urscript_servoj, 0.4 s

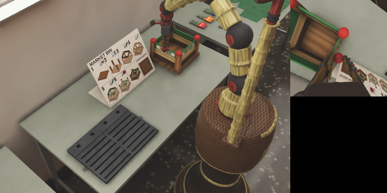R joints 27 21 30 82 1 46 129, 575 -280 1003, 0 1 -100, -39 92 1, 35. Torso joints 290. Base. Camera -118 1140 2306, 34 -57 -75, -86 -50 0
servoj([0.4797, 0.3629, 0.5297, 1.4373, 0.0088, 0.8107, 2.2500])
rq_move(187)
set_torso([0.290])
set_base([0.000, 0.000, 0.0000])

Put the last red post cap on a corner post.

servoj([0.5827, 0.5224, 0.4236, 1.2231, -0.0033, 0.9689, 2.2690])
rq_move(208)
